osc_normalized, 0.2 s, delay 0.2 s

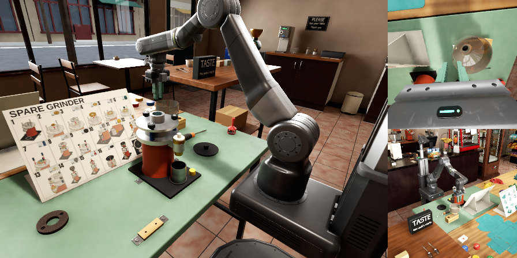R 696 -46 214, 0 0 -100, 1 -100 0, 22. Base. Camera -53 606 515, 56 -71 -43, -77 -64 5

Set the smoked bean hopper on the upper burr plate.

[-0.001, -0.002, -0.072, 0.000, 0.000, 0.000, 0.59, 0.000, 0.000, 0.000]
